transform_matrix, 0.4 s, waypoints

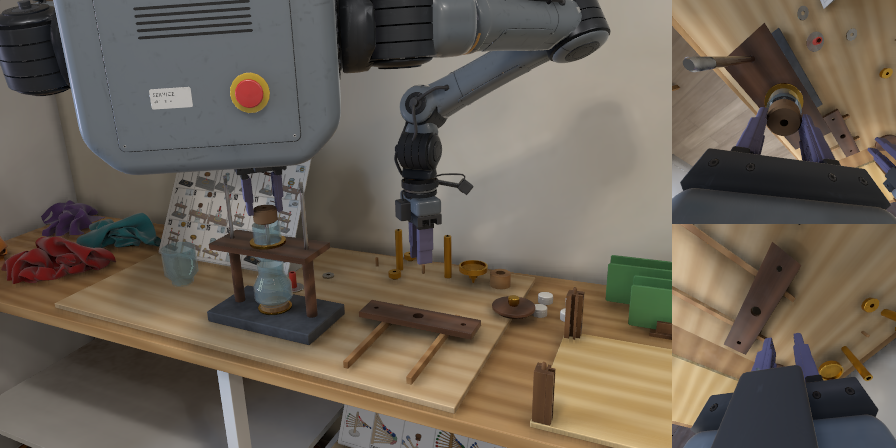R 300 -299 142, -1 1 -100, 97 25 -1, 28. L 316 1 255, 0 0 -100, 27 -96 0, 46. Base. Camera -848 -170 611, 94 3 -33, 1 -100 -7
right matrix: -0.252 0.968 -0.010 0.300 0.968 0.252 0.006 -0.299 0.009 -0.008 -1.000 0.142; gripper: 0.028
left matrix: 0.962 0.272 -0.004 0.316 0.272 -0.962 -0.001 0.001 -0.004 0.000 -1.000 0.255; gripper: 0.046
base: 0.000 0.000 0.000

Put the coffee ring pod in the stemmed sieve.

right matrix: -0.252 0.968 -0.010 0.300 0.968 0.252 0.006 -0.299 0.009 -0.008 -1.000 0.141
left matrix: 0.962 0.272 -0.004 0.315 0.272 -0.962 -0.002 0.001 -0.004 0.001 -1.000 0.231; gripper: 0.036
